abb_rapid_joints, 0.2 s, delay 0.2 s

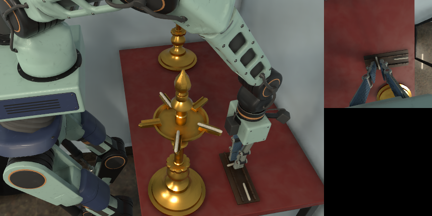R joints 52 60 38 103 -58 39 14, 475 -187 761, -1 0 -100, 11 -99 0, 16. Torso joints 374. Base. Camera 193 -650 1466, 12 69 -71, 99 -17 0
MoveAbsJ [51.6,60.3,37.5,103.1,-58.2,38.7,14.3], vmax, fine, tool0;
g_MoveTo 16.0;
Set_torso [374.3];
Set_base [0.0,0.0,0.0];

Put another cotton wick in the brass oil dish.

MoveAbsJ [51.3,60.6,37.1,103.0,-58.5,38.2,14.7], vmax, fine, tool0;
Set_base [-0.1,-0.1,0.0];
